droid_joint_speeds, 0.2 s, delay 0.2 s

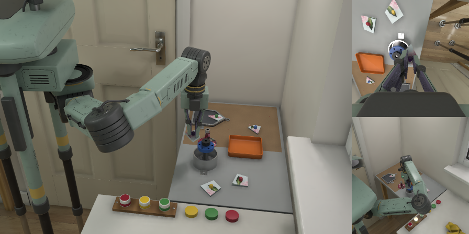R joints 65 107 -73 123 -67 95 -30, 599 3 149, -1 0 -100, -100 -3 1, 11. Torso joints 602. Base. Camera 600 -1069 883, -5 84 -54, 100 5 0

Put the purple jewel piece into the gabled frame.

[-0.81, -0.03, -0.17, -0.32, -0.14, -0.02, -0.56, 0.95, 0.000, 0.000, 0.000, 0.00]
